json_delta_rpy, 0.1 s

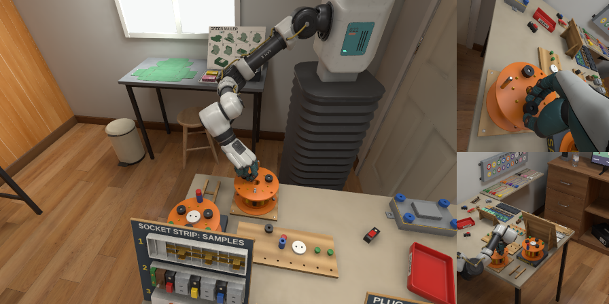R 425 -395 112, -2 0 -100, 56 83 -1, 19, tips 15 32 123, 24 66 125, 6 67 125, -10 40 60, -21 40 54. Base. Camera 978 -399 685, -76 -6 -65, -5 100 -4

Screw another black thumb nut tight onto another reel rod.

{"arm": {"position": {"x": 0.2, "y": -0.5, "z": -0.1}, "rotation": {"roll": 0.1, "pitch": 0.1, "yaw": -8.3}, "grip": 0.05}}
